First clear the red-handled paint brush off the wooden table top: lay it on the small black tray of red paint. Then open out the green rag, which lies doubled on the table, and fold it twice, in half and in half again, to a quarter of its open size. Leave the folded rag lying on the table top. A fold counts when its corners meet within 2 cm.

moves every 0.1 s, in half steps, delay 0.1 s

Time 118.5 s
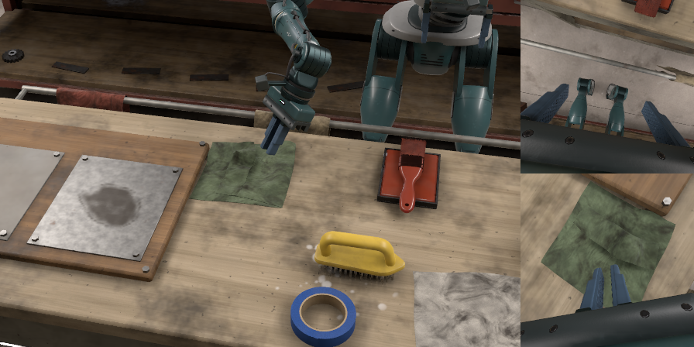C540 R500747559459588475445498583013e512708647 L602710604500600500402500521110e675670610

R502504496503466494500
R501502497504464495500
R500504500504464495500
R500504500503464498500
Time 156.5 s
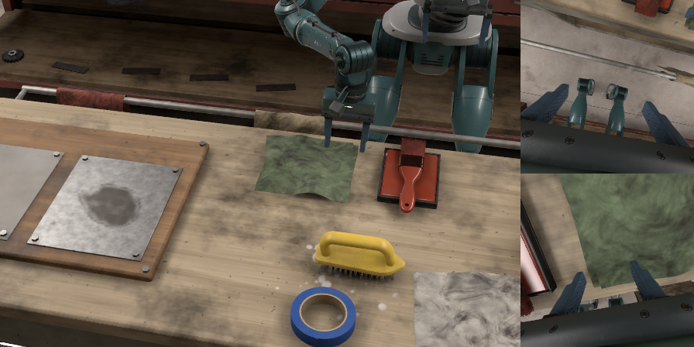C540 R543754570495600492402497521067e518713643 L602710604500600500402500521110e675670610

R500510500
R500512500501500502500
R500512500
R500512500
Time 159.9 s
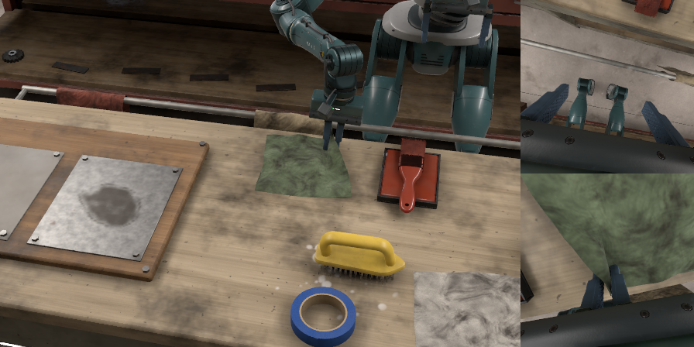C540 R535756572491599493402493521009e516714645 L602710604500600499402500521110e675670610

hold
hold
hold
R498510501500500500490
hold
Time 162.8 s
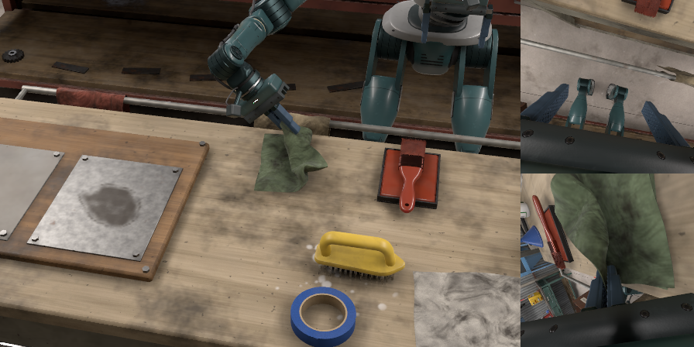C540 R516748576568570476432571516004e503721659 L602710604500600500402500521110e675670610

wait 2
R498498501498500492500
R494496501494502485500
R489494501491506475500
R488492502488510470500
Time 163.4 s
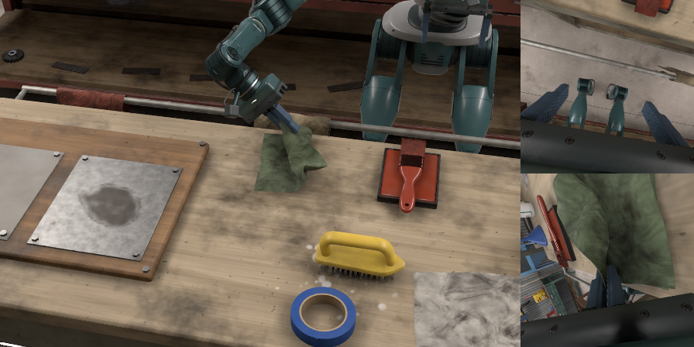C540 R516747576571566475435575514004e503721659 L602710604500600500402500521110e675670610

R488492502487510469500
R489492501488510470500
R492494502491508475500e495514515
R494496501493504483500
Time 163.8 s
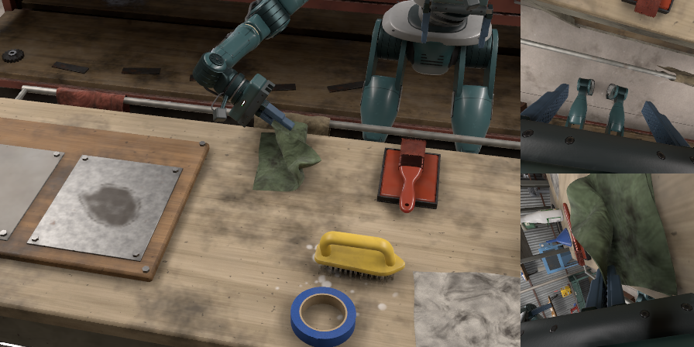C540 R513745576581547465454588511004e502726663 L602710604500600500402500521110e675670610

hold
hold
hold
hold
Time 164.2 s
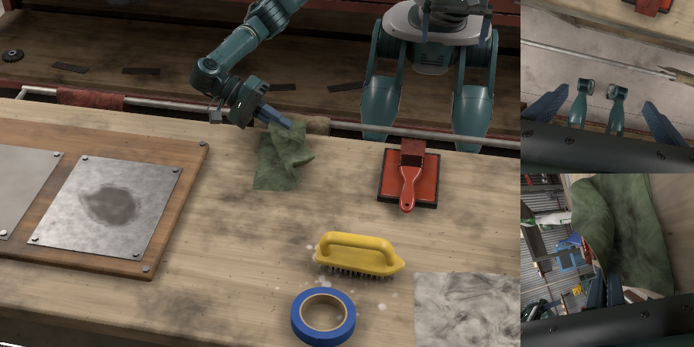C540 R513745577583540462460591509004e502726664 L602710604500600500402500521110e675670610

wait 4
R499502498499504503500
R497506495498506508500
R492512491496510514500
R489514488497512518500
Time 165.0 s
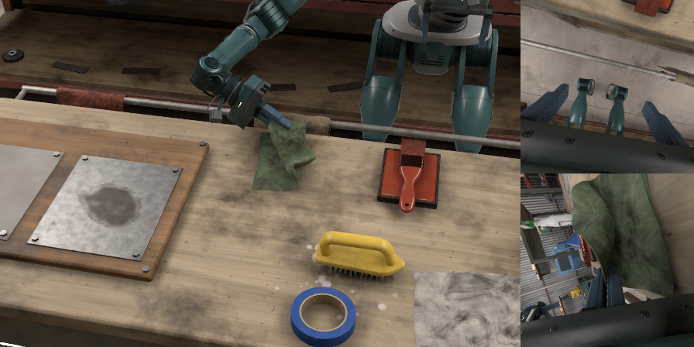C540 R512745576581542460458590509004e501727665 L602710604500600500402500521110e675670610

R490514490498514520500
R491512489497512518500
R493510492498510513500
R494506494499506510500
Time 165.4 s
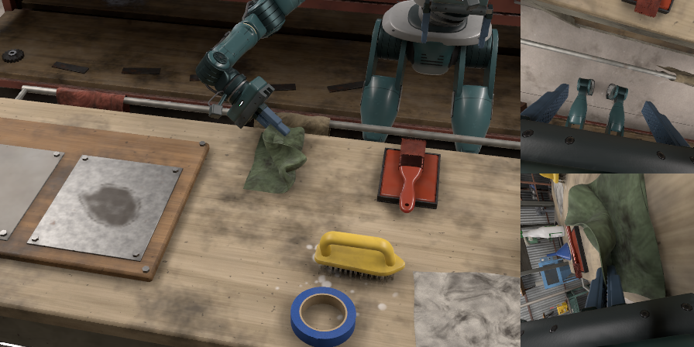C540 R511748574571551452447584511004e499729669 L602710604500600500402500521110e675670610

hold
hold
R500502500
hold
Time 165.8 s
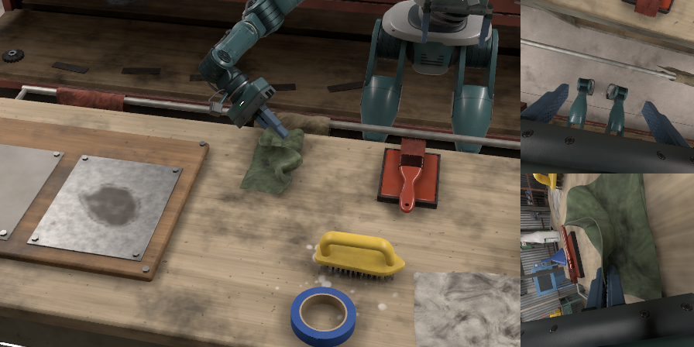C540 R510749573568554450444582512004e499729670 L602710604500600500402500521110e675670610

hold
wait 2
R500502504504496502500
R501506509507492505500
R499508514511488507500
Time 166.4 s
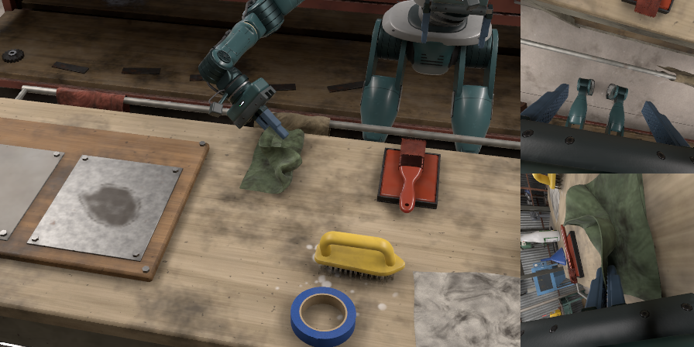C540 R510749573568554451444582512004e499729670 L602710604500600500402500521110e675670610

R500510516513486506500
R501510513513488506500
R501506509509492504500
R500502507504496502500
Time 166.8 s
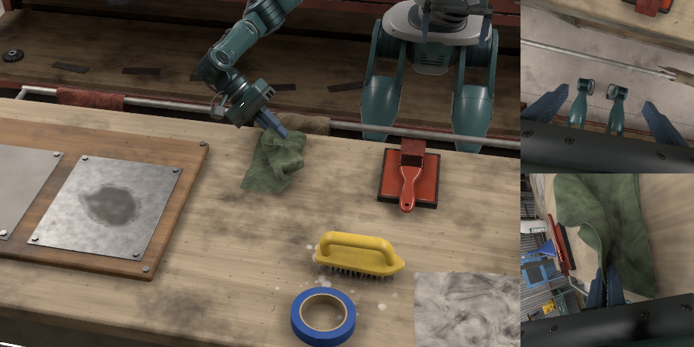C540 R510751576569561462439578514004e500726666 L602710604500600500402500521110e675670610

R499502503501498502500
R500500500
hold
hold
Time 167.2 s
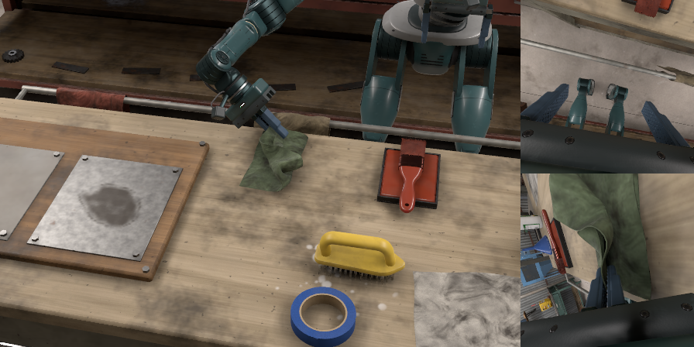C540 R510752577569563464438577514004e500725666 L602710604500600500402500521110e675670610

hold
R500500500500500500519
hold
hold
hold
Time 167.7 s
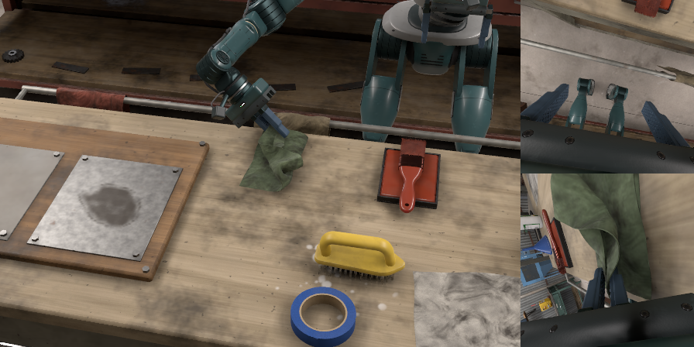C540 R510752577569563464438577514014e500725666 L602710604500600500402500521110e675670610

R496500500
R483492503
R469482506
R459474509
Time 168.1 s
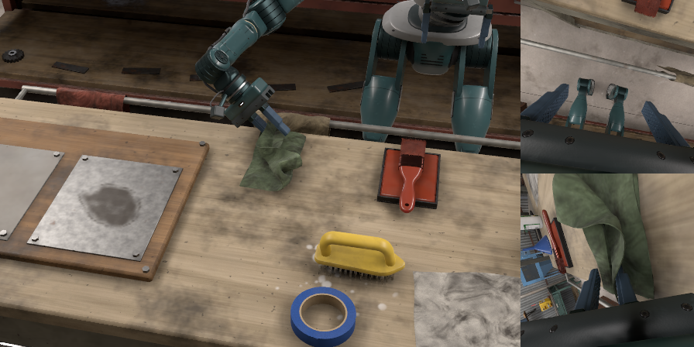C540 R509751577569563464438577514023e500724665 L602710604500600500402500521110e675670610

R455472510
R455470510500500500497
R458470508501500502509
R471470505502500508500
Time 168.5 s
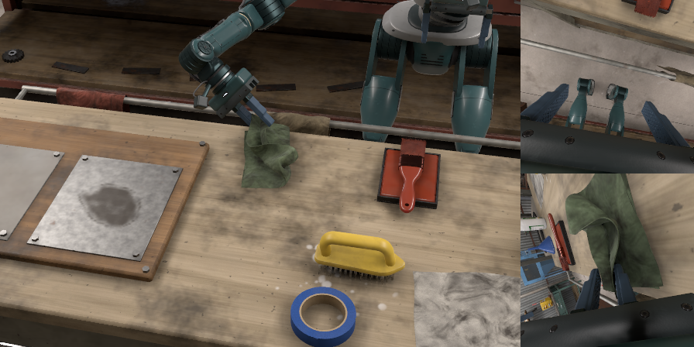C540 R500745579569562464438577514020e499719663 L602710604500600500402500521110e675670610

R484470500504500519500
R496468498505500529500
R504466495506500535500
R509466492507500537500
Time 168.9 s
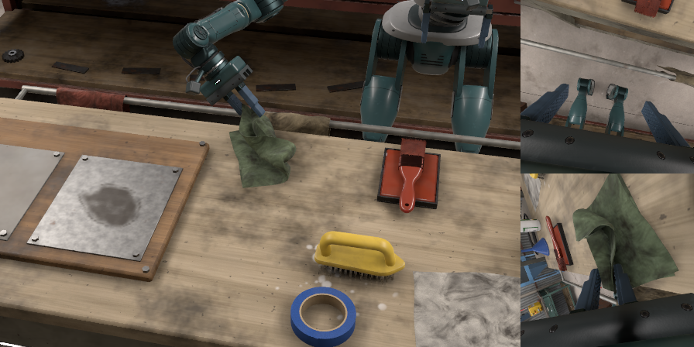C540 R495739579561571466429569516022e498713662 L602710604500600500402500521110e675670610

R511466491509500536500
R510466494508500534500
R510468494507500533500e500468493
R509476495505500525500e502476492
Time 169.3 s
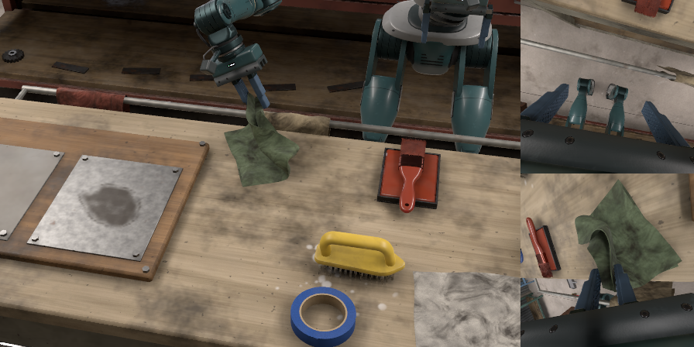C540 R497732578541587470414547519022e498709662 L602710604500600500402500521110e675670610

R505484497504500516500e504486495
R502494499502500508500
hold
hold
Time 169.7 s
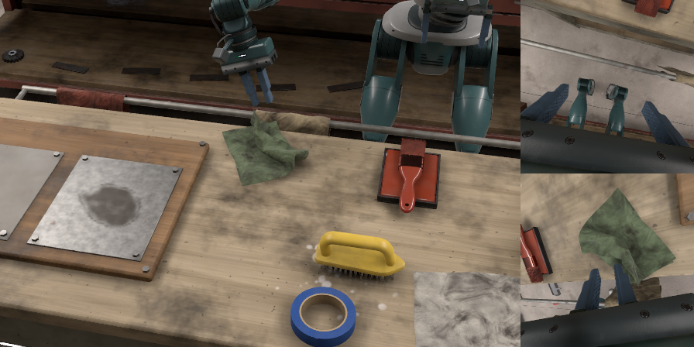C540 R499728577528592473408534521022e498705660 L602710604500600500402500521110e675670610

hold
hold
hold
hold
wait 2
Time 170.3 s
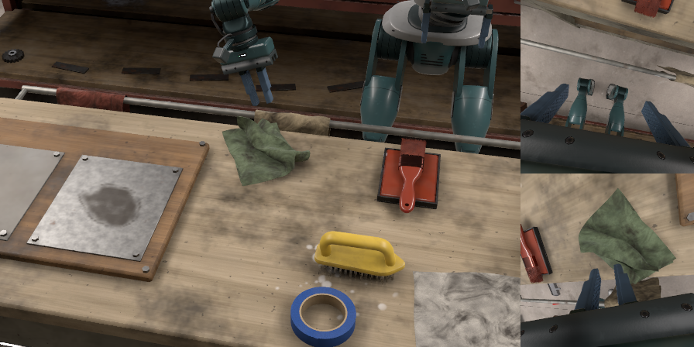C540 R499728577528592473408534521022e498705660 L602710604500600500402500521110e675670610

R498506488497502506529
R496510472491504512500
R493518456486508520500
R488522447483510526500
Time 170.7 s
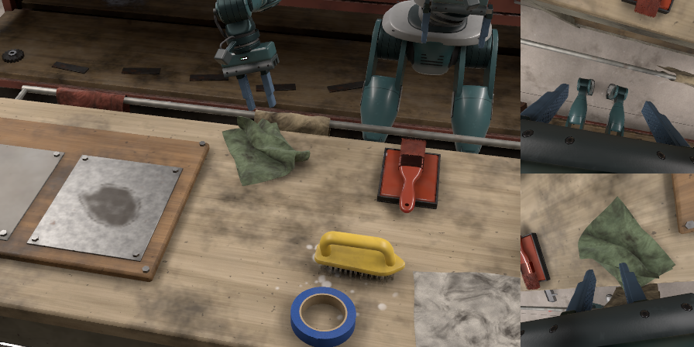C540 R498730574522592469407530521041e499705660 L602710604500600500402500521110e675670610

R487524441480512530500
R488524438478512531500
R488524438480512530500
R488524442480512530500
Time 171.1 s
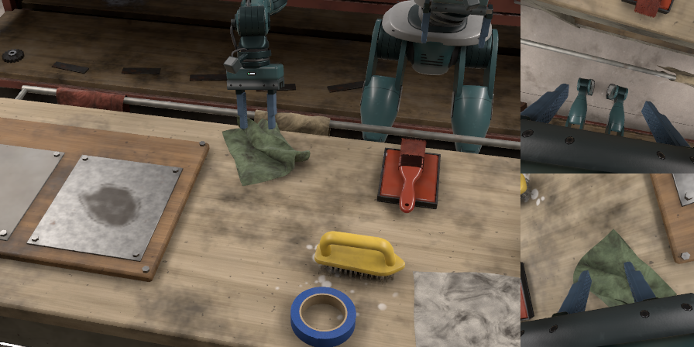C540 R495735561500589455404513526051e501708658 L602710604500600500402500521110e675670610

R490526455484508525500
R494530469488506519500
R497540483
R499548494498502504500
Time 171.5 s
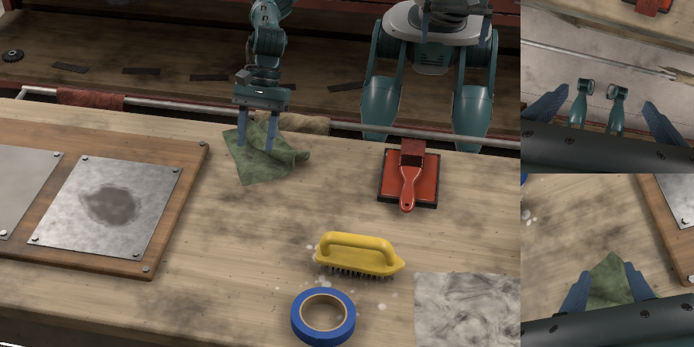C540 R494741553483583447405501531051e504711655 L602710604500600500402500521110e675670610

R497550499
R500540500
R501524502
hold
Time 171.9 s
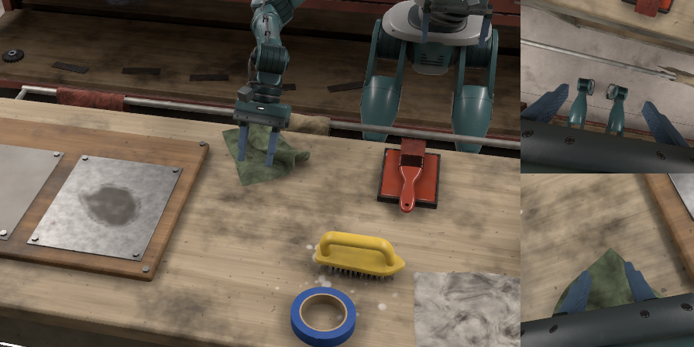C540 R494750552483583447405500531051e504715656 L602710604500600500402500521110e675670610

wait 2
R500502500
R500506500
R500512500e498498501
R500512500502500499500
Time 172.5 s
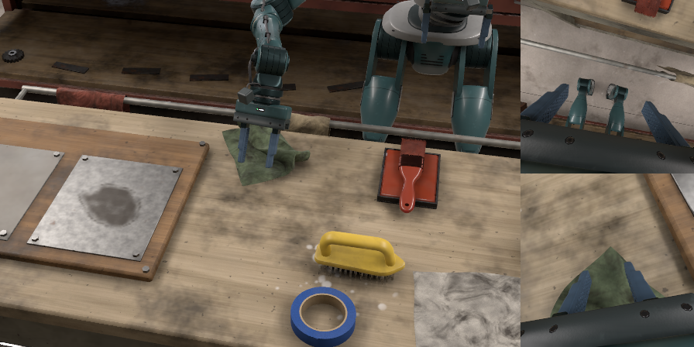C540 R494751552483583447405500531051e504716656 L602710604500600500402500521110e675670610

R500510500
R502512499
R502512499
R500512500
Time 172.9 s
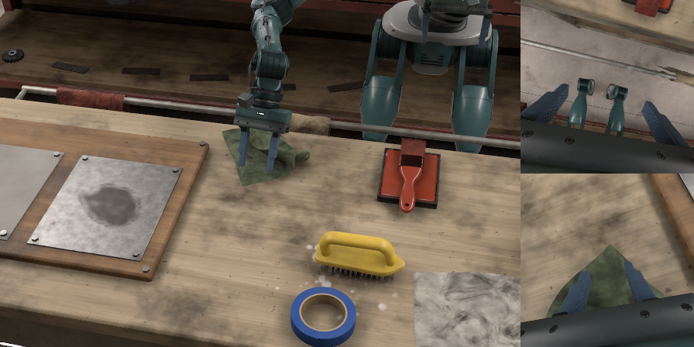C540 R494753552483583447405500531051e504716656 L602710604500600500402500521110e675670610

R500512500
R500512500
R500514500502500499500
R500500500502500499500
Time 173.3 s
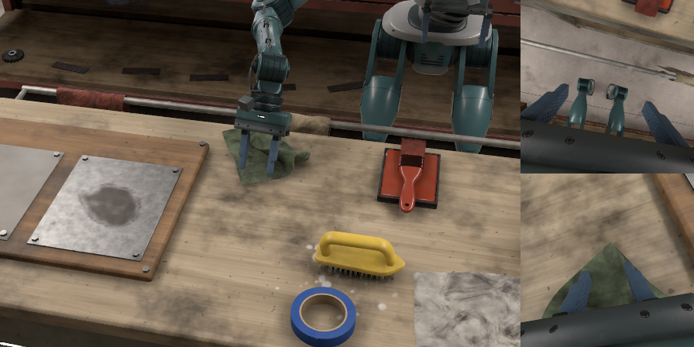C540 R494755552483583447405500531051e505717656 L602710604500600499402500521110e675670610

hold
hold
hold
R500502500
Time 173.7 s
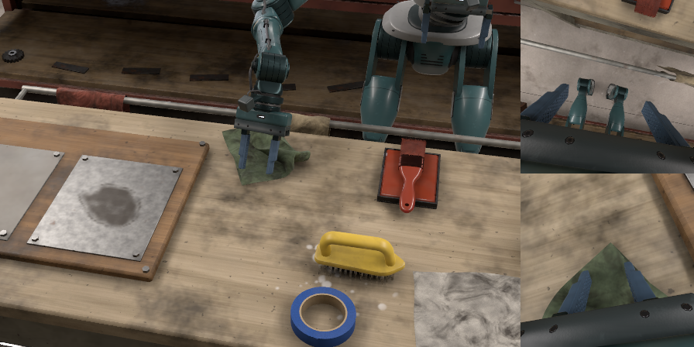C540 R494755552483583448405500531051e505717656 L602710604500600500402500521110e675670610

hold
hold
hold
hold
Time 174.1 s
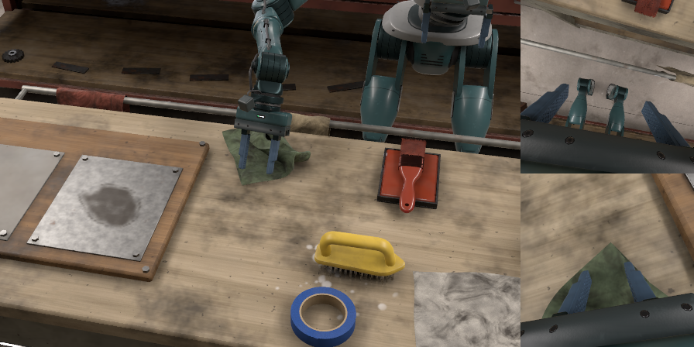C540 R494755552483583448405500531051e505717656 L602710604500600500402500521110e675670610

R500504500
R500508500
hold
R500508500502500499497
R500510500502500499496
hold
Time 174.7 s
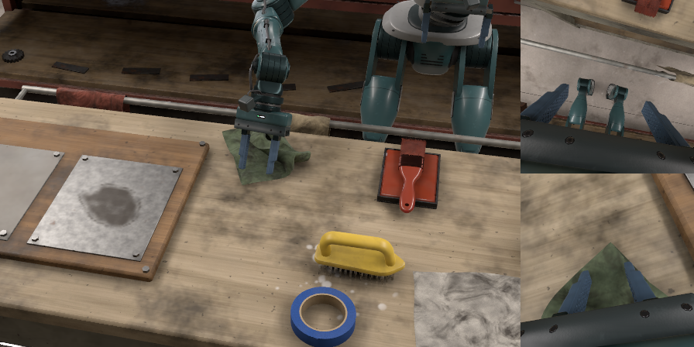C540 R494755552483583447405500531048e505717656 L602710604500600499402500521110e675670610

R500508500502500499503
hold
R500508500
hold
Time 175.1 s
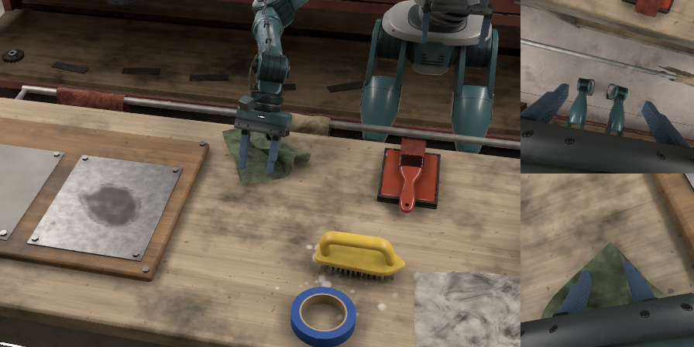C540 R494755552483583448405500531050e505717655 L602710604500600500402500521110e675670610

hold
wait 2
R500510500
R503510498500504500500
R507510496502510499500
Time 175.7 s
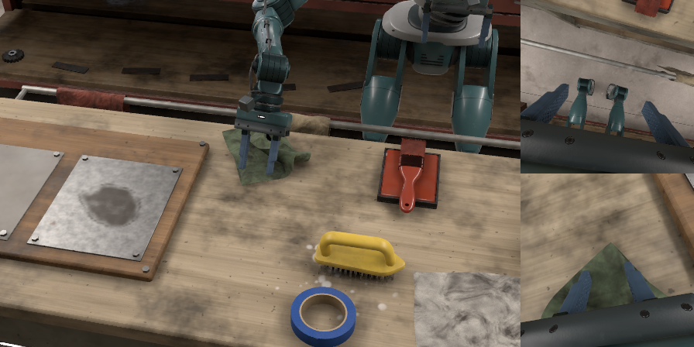C540 R494755552482583448405500532050e505717655 L602710604500600499402500521110e675670610

R511510491501518497500
R512512489501522497500
R515512489502524499500
R516512488502524499500
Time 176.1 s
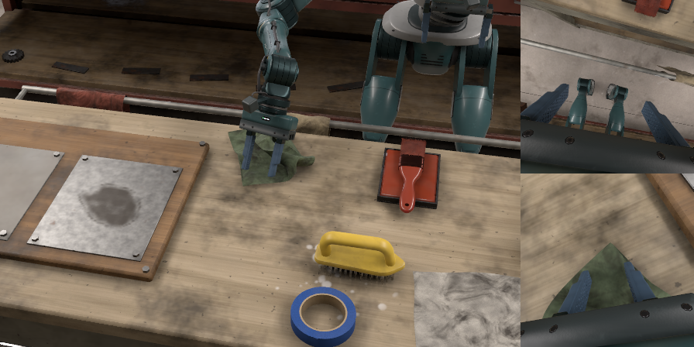C540 R495755551476583450410500543050e507717653 L602710604500600499402500521110e675670610

R518510487501526497500
R515510487501526497500
R515510487502526499500
R516510488502526499500
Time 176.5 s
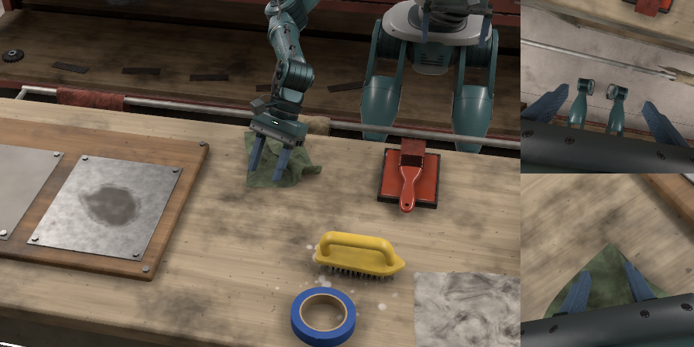C540 R498755548467583455419500559050e513716648 L602710604500600499402500521110e675670610

R516510488501526497500
R515512487501524497500
R515510487502524499500
R515510489500522500500
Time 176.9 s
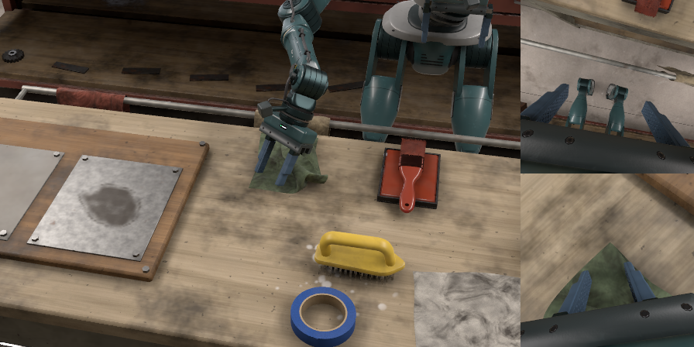C540 R501755546460584462431500572050e520714642 L602710604500600499402500521110e675670610

R511510491499516498500
R507510496501510497500
hold
hold
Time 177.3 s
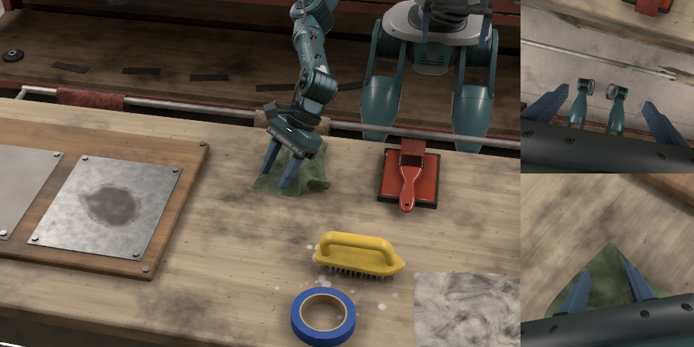C540 R503755545456584467439500579050e527712638 L602710604500600499402500521110e675670610

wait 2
R501484497500498500500
R500464496502494499500
R498442492500492500500
R502432492501490502500
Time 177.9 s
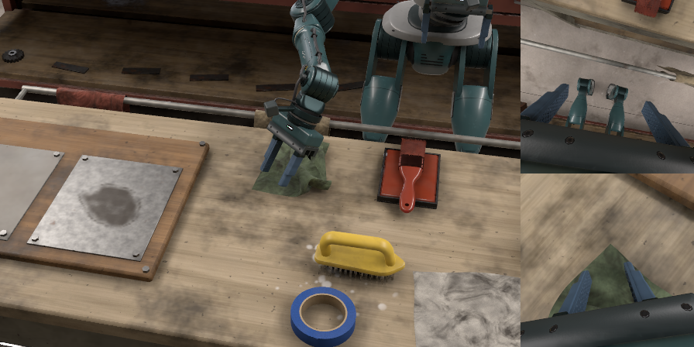C540 R503752544457584467438499578050e527710637 L602710604500600500402500521110e675670610

R511432491502488503500
R525444491505486504500
R533464490507480508500
R541478491509472511500
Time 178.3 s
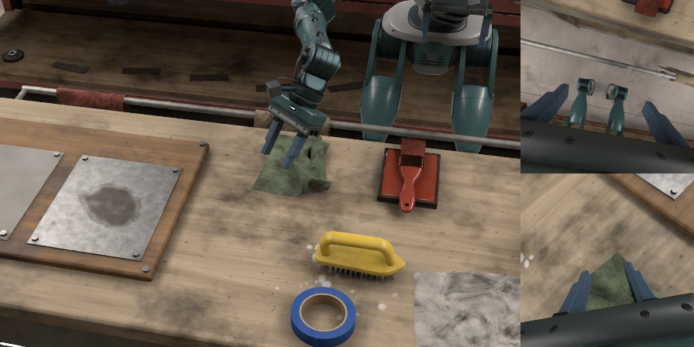C540 R505739542458584464431496572050e529704636 L602710604500600500402500521110e675670610

R548492491509468516500
R555496492509466516500
R561500490511466515500
R563498489512466516500
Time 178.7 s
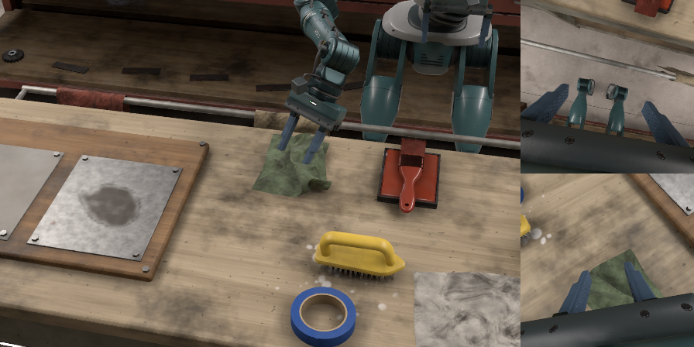C540 R515736541458582460418485555050e530704636 L602710604500600500402500521110e675670610

R565498488510468517500
R562496488509468516500
R557500491511468515500e518494495
R552502491511468515500e516494496
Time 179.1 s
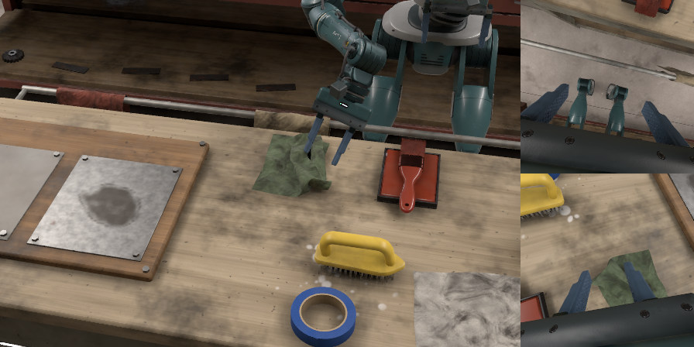C540 R528735538459580456410471533050e534704634 L602710604500600500402500521110e675670610

R549514493508474514500e518504495
R544526493504482511500e517512497
R535534496501486511500
R524534498501490509500
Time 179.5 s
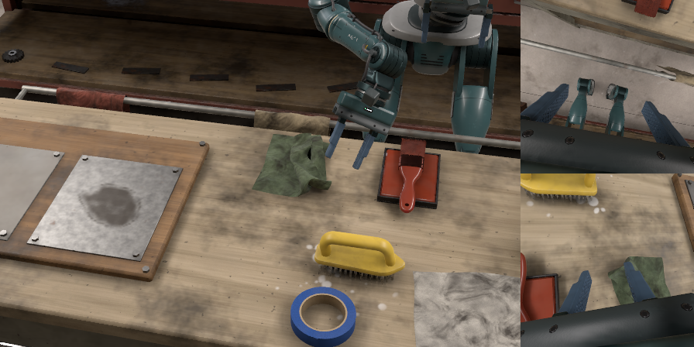C540 R538738537459579453409461514050e538704633 L602710604500600500402500521110e675670610

R513520499
R504508500501498502500
hold
hold
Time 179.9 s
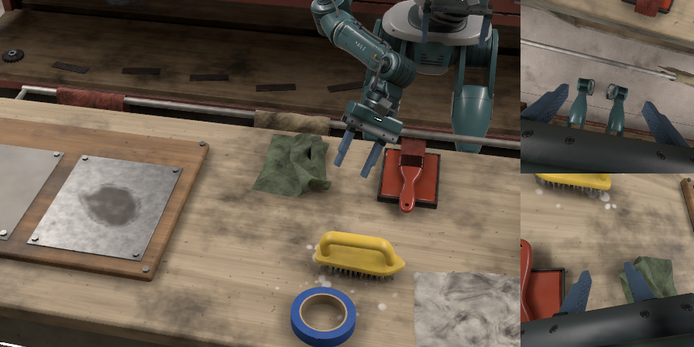C540 R542742536458577452410457509050e539707633 L602710604500600500402500521110e675670610

R493492508503504494462
R484486521506508487500
R472478536509512479500
R464476546513514474500
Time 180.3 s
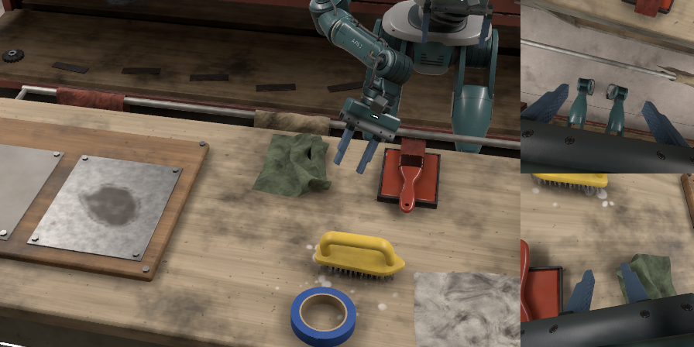C540 R540741538460580455409461510036e537706633 L602710604500600500402500521110e675670610

R455480554518514471500
R448488558523514471500
R439500563525512472500
R433508568526510473500
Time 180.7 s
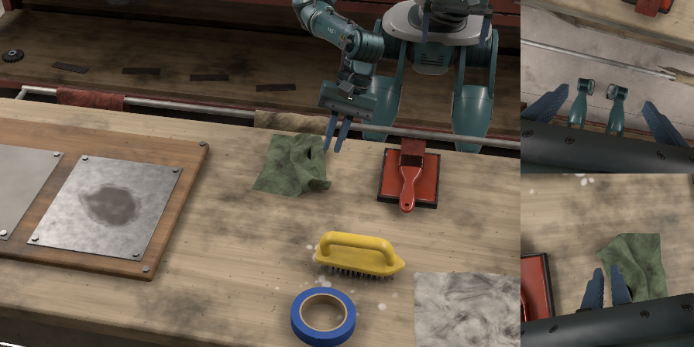C540 R531737549473591468404477516012e527705637 L602710604500600500402500521110e675670610

R431516572528510472500
R431516569527510475500
R437516564526508476500
R447516553522508478500
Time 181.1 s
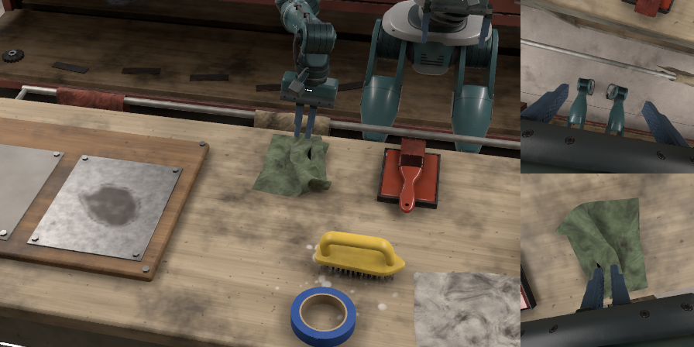C540 R517739563490599488402493520012e518705642 L602710604500600500402500521110e675670610

R464526537515506487500
R478536522508502493500
R490542510503500498500
R497538502
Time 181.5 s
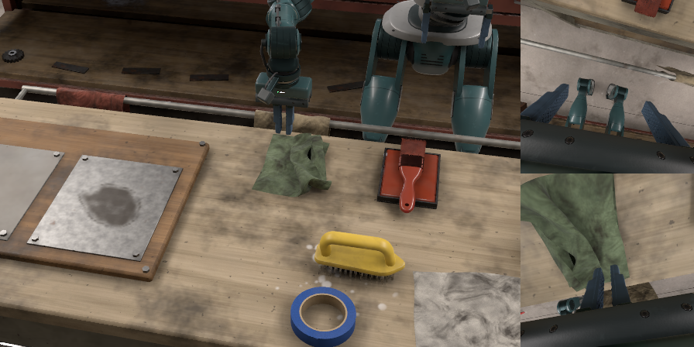C540 R509744572501600499403501523012e514707645 L602710604500600500402500521110e675670610

R502524499
R502510499
hold
hold
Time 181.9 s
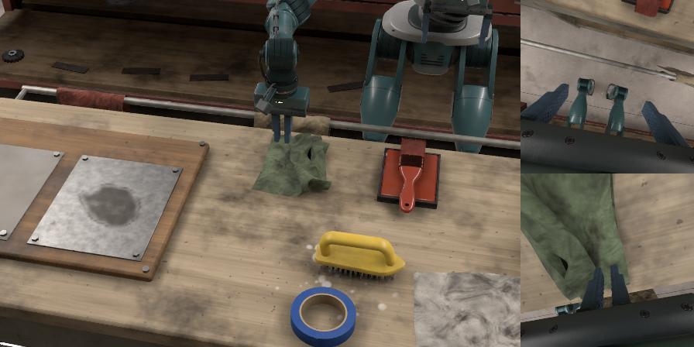C540 R509750572501600500403501524012e514710646 L602710604500600500402500521110e675670610

hold
R500504500
R500508500
R500512500
R500512500
R500512500e497498502
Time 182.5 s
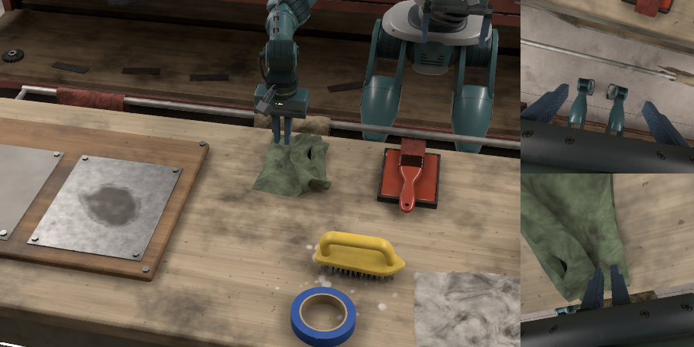C540 R509751572501600500403501524012e514710646 L602710604500600500402500521110e675670610

R498510501
R498510501
R500512500
R500512500
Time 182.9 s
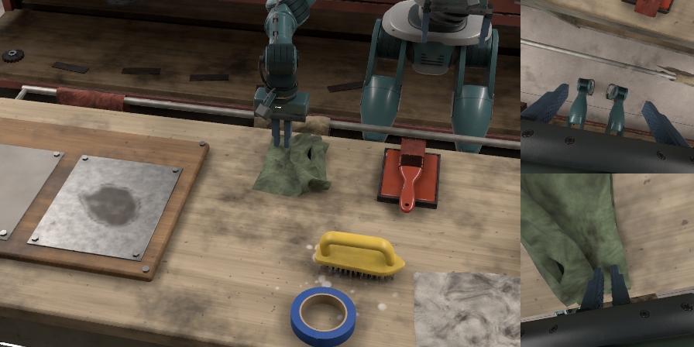C540 R508753572501600500403501524012e513711646 L602710604500600500402500521110e675670610

R500512500
R500510500
R500510500
R500510500
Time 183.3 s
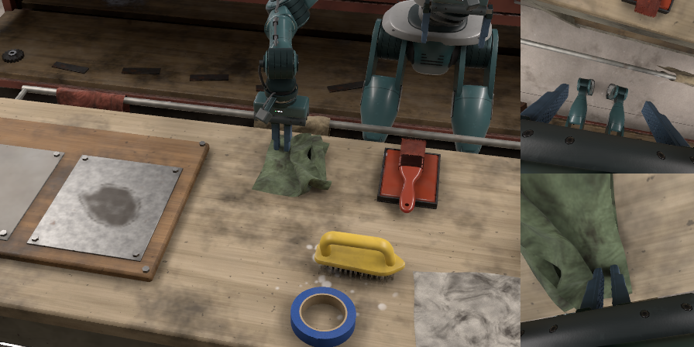C540 R508756572501600500403501524012e514712646 L602710604500600500402500521110e675670610

R500514500
R500500500
hold
hold
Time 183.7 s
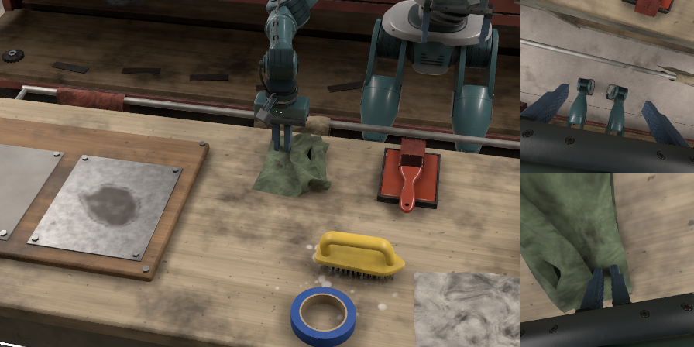C540 R508756572501600499403501523012e514712646 L602710604500600499402500521110e675670610

hold
hold
hold
hold
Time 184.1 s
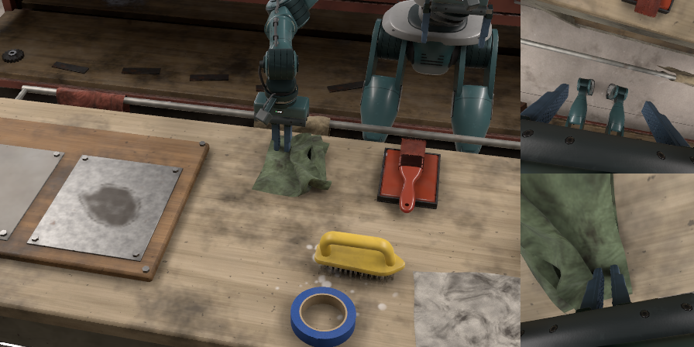C540 R508756572501600500403501524012e514712646 L602710604500600500402500521110e675670610

R500502500
R500506500
R500508500
R500508500
R500510500
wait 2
R503510498500500500540
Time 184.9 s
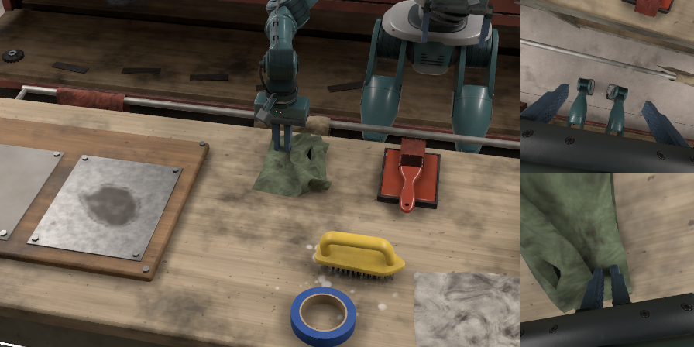C540 R508756572501600499403501524012e514712646 L602710604500600499402500521110e675670610

R510510497500500500540
R516512496500500500540
R514512497503500501540
R514512497503502501540
